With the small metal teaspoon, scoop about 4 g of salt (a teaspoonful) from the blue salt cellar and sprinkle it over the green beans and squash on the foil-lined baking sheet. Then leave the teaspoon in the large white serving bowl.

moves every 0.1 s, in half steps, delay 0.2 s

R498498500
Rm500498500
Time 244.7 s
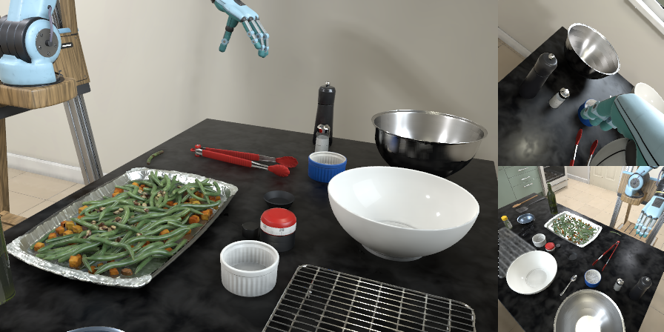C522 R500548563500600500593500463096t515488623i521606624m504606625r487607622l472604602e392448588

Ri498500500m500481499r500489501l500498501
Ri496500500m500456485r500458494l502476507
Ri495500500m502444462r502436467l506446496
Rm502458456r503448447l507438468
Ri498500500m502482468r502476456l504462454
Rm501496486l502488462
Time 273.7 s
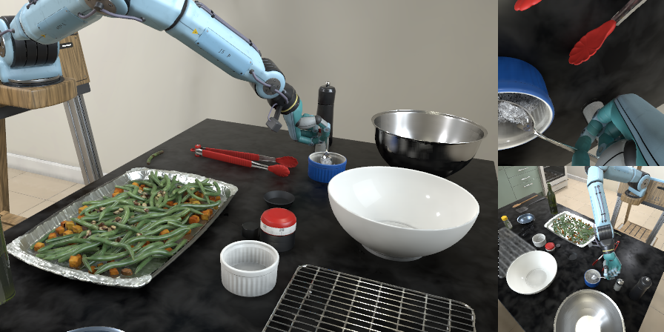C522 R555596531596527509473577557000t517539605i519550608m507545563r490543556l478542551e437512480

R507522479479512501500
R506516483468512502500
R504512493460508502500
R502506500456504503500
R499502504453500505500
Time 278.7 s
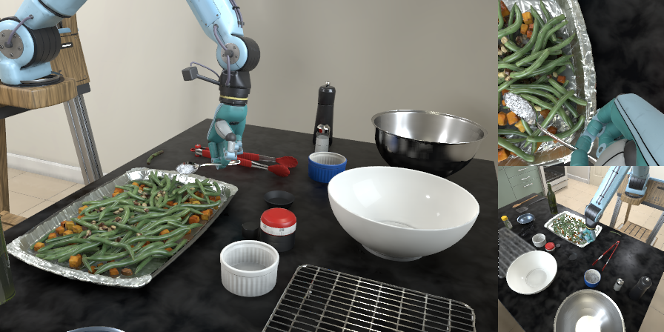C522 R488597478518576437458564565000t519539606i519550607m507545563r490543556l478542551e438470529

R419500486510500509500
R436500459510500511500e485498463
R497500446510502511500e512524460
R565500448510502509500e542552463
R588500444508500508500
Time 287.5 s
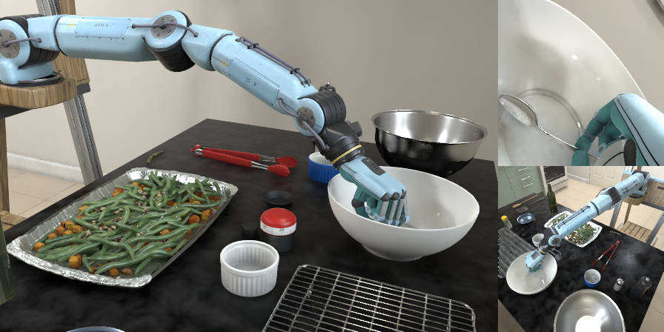C522 R564605431504598480583485447000t517538606i519551609m507545563r490543556l478542551e463537510

Rt500498499i500502499
Rt500494499i499508499m500500502r500499502l500499501
Rt500489501i498513499m500499506r500500504l501498505
Rt500488501i498513500r500499504l500499504
Rt499489501i498511500m500500506r500497504l501498504
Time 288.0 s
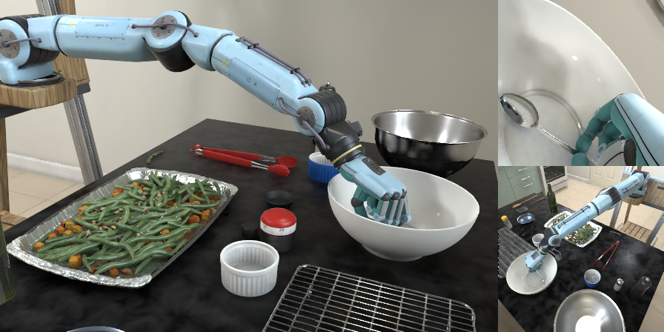C522 R564605431504598480583485447002t517534605i519557608m507545564r490543557l478541551e463537510

Rt499489501i499510500m500500506r500497504l500499504
Rt498492501i499508500r500499504l501499504
Rt499496500r500501503l500501503
Rt500500499m500500501r500500502l501500502
Rr500500502l500500501
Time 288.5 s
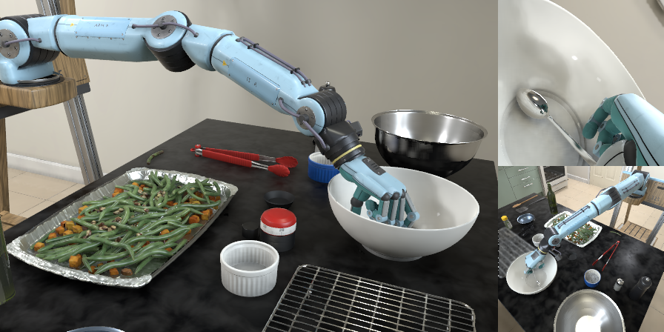C522 R564605431504598480583485447027t516517607i516574608m507544573r490540564l479539558e463537510

hold
Rt500501500
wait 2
R498494501
R498474501
R500448502
R500416502
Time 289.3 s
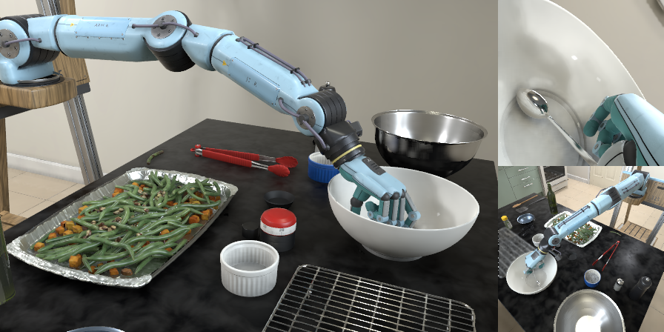C522 R564604431504598480583486447026t516519607i516575608m507544574r490540566l478539560e463536511

R500390502e496444509
R498376501e495440511
R493368504
R481370510
R466374518
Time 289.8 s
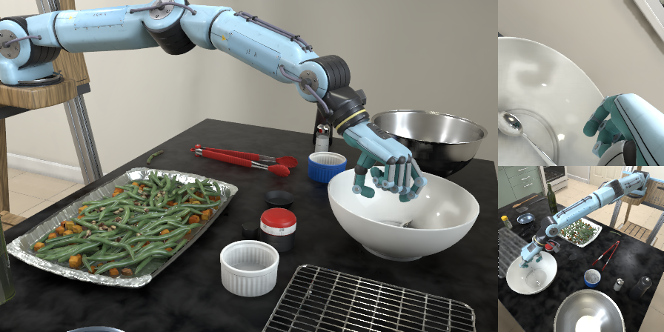C522 R564584431504598480583485447026t516519607i516575608m507544574r490540566l478539560e463525513

R445388531
R427402545
R410420554
R407434559e451364578
R415448553e450388566
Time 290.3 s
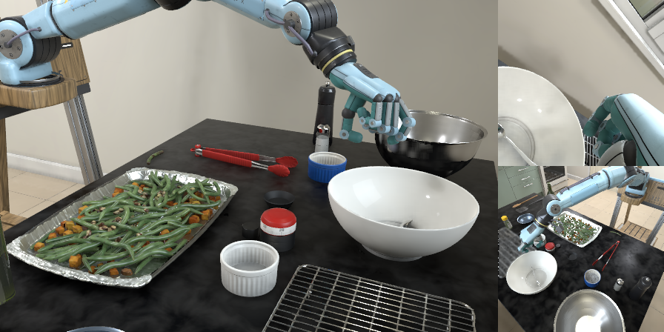C522 R553563437505598480583485447026t516519607i516575608m507544574r490540566l478539560e458499524

R429458544e459416549
R452474527
hold
hold
R495494503
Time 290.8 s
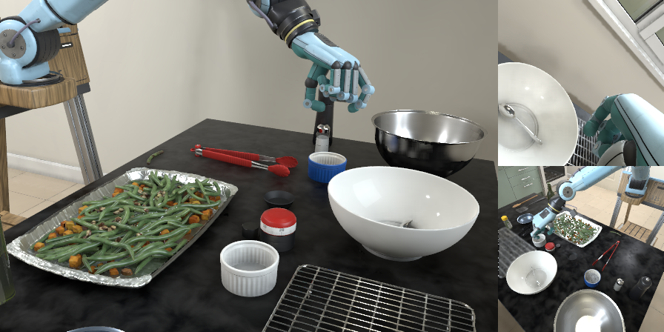C522 R541555445505598480583485447026t516519607i516575608m507544574r490540566l478539560e450482534

hold
hold
hold
hold
R498498500
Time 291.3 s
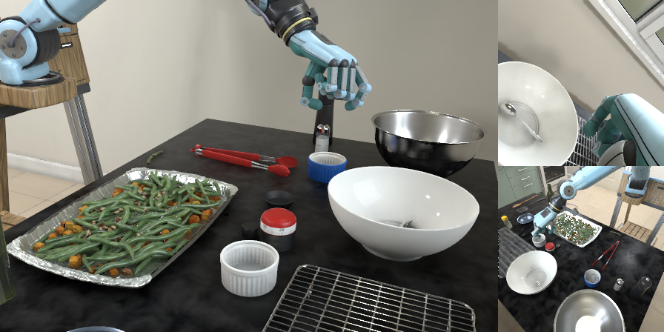C522 R540555445504598480583485447026t516519607i516575608m507544574r490540566l478539560e450482534

hold
R498496500
R498496500
hold
hold
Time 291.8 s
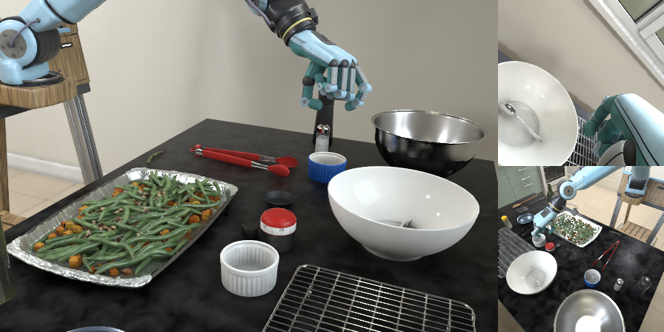C522 R540555445504598480583485447026t516519607i516575608m507544574r490540566l478539560e450482534

hold
hold
hold
hold
hold
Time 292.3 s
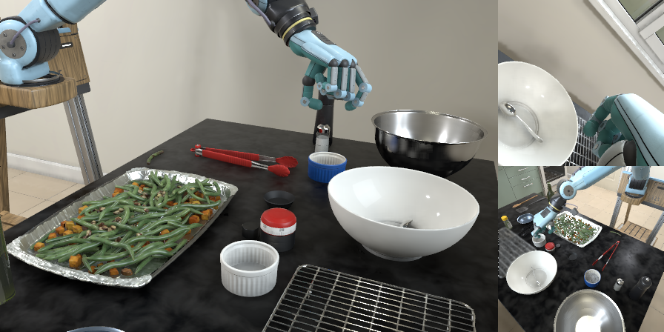C522 R540555445504598480583485447026t516519607i516575608m507544574r490540566l478539560e450482534

done
